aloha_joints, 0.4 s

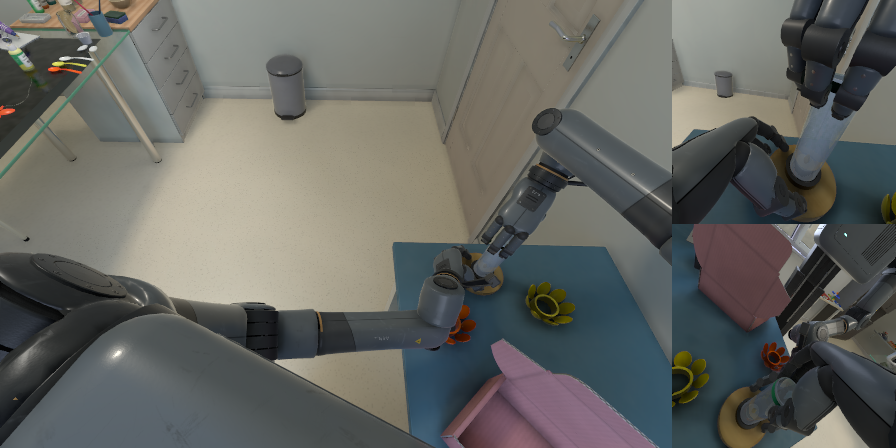R joints 67 33 -66 58 107 -102 -123, 567 -149 152, 1 0 -100, -94 34 -1, 33, tips 17 21 124, 26 70 125, 6 71 125, -14 64 120. L joints 18 3 -59 68 -37 -47 140, 552 -122 28, 38 -61 -69, -81 -58 7, 43, tips 18 -5 124, 27 -84 125, 6 -45 67, -13 -42 59. Torso joints 717. Base. Head 25 55. Camera 111 30 701, 52 24 -82, 42 -91 0
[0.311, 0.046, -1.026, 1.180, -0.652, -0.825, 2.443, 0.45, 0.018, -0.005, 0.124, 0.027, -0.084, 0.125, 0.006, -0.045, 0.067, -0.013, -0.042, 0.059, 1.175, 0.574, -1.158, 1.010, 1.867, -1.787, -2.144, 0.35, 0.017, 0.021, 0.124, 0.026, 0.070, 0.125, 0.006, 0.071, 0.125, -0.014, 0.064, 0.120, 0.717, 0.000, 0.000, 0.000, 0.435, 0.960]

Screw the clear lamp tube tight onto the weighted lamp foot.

[0.318, 0.033, -1.024, 1.140, -0.629, -0.822, 2.441, 0.29, 0.017, -0.012, 0.124, 0.026, -0.078, 0.125, 0.006, -0.045, 0.067, -0.013, -0.042, 0.059, 1.187, 0.575, -1.179, 0.978, 1.904, -1.764, -2.127, 0.19, 0.019, 0.040, 0.119, 0.025, 0.058, 0.122, 0.006, 0.064, 0.123, -0.014, 0.064, 0.121, 0.716, 0.000, 0.000, 0.000, 0.434, 0.960]
